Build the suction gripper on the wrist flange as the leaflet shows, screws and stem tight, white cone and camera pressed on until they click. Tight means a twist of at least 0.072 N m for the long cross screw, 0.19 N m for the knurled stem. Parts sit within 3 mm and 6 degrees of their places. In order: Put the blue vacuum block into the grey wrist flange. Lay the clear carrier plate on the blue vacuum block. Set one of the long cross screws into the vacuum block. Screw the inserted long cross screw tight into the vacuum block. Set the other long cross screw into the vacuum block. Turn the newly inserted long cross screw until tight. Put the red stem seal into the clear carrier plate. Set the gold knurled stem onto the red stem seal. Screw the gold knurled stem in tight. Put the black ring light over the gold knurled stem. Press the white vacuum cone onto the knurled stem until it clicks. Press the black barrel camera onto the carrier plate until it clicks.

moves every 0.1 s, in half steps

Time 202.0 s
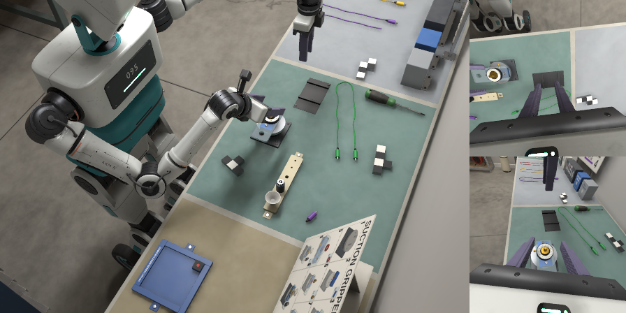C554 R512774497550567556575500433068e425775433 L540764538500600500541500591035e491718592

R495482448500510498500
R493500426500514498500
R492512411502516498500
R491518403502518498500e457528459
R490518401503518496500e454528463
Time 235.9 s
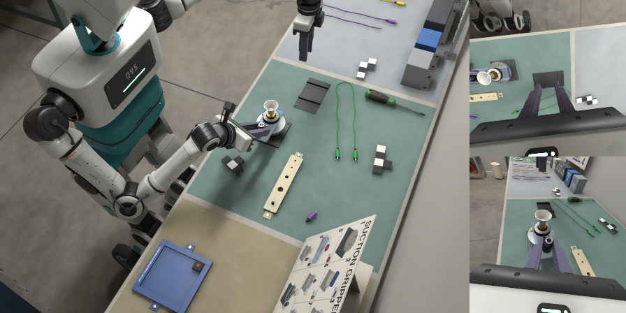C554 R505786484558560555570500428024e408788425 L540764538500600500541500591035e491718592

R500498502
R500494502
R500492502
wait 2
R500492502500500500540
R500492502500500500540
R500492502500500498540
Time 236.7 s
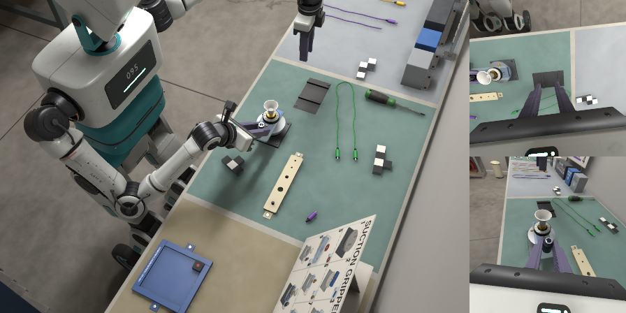C554 R505787484557561555570500428024e409788425 L540764538500600500541500591035e491718592

R500492502500500498540
R500492502500500500540
R498504498500500502537
hold
hold
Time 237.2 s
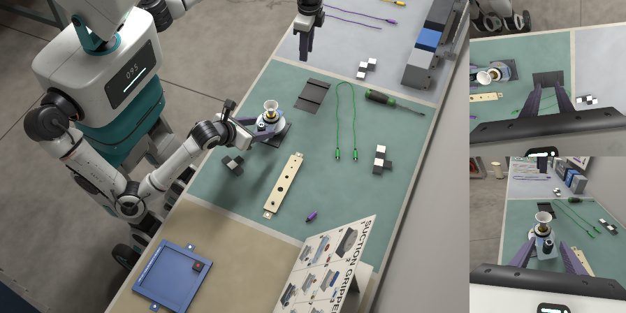C554 R505785485557561556570500428064e409787425 L540764538500600500541500591035e491718592

hold
hold
hold
hold
R500496500
R500490500
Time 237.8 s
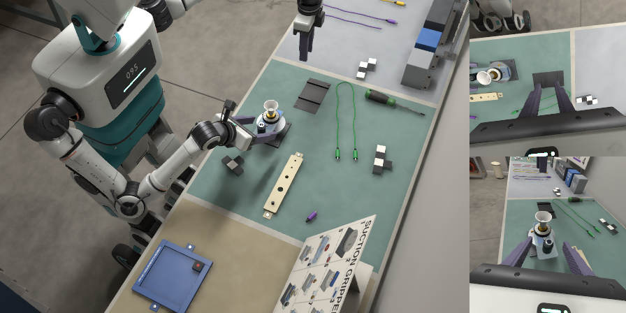C554 R505785484557561555570500428080e409787425 L540764538500600500541500591035e491718592

R500478500
R500464500e517488505
R498452498e524484504
R497446495500502500500
R491448482
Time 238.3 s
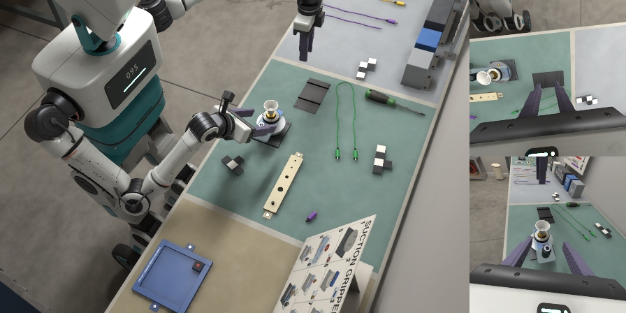C554 R504775484557561555569500428080e414784425 L540764538500600500541500591035e491718592

R481456462500504500500
R469468437500506500500
R460476419500510500500e473502460
R456482408500510502500e465506459
R452486406500510502500e461504456
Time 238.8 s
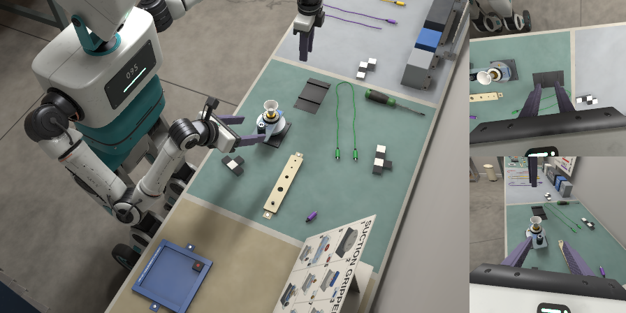C554 R496766466561561551564500423080e410783415 L540764538500600500541500591035e491718592

R453488404500510502500e456502453
R453486402500510502500e456500453
R451486402500510502500e455498457
R451488403500510502500e443490445
R451486402498510502500e435480435
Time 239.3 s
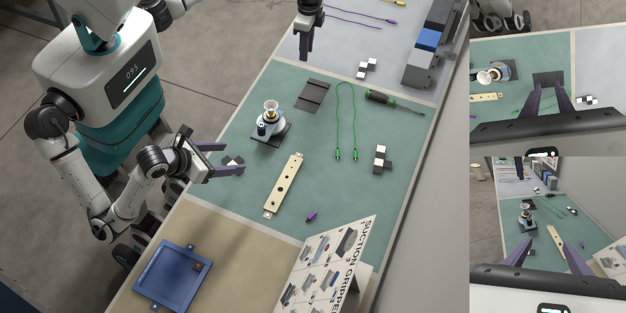C554 R482762438565561544556500417080e396782402 L540764538500600500541500591035e491718592

R451486402500510502500
R453486404500510500500e434480451
R453486404500512500500e426474452
R451486402500512502500
R451486402500510502500
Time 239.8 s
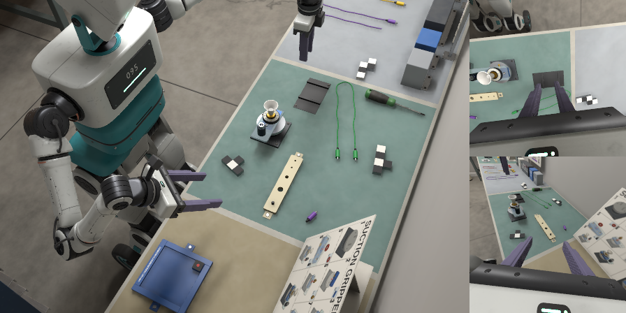C554 R469757411569562537547500412080e377776388 L540764538500600500541500591035e491718592

R454486406500510502500e442474473
R457488411500510502500e438468472
R462488422500508500500
R468490439500506500500
R479494458498506502500
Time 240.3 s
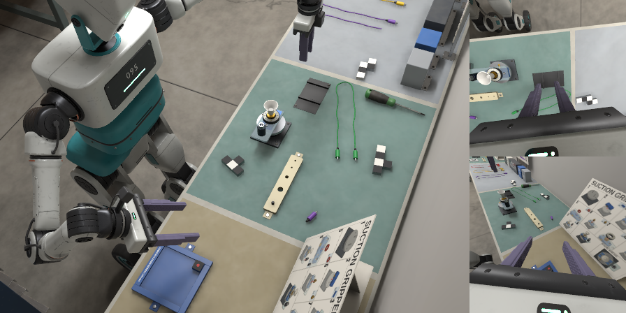C554 R457754388572562532540501408080e364769382 L540764538500600500541500591035e491718592

R488498475
R494500489
R499500496
hold
hold
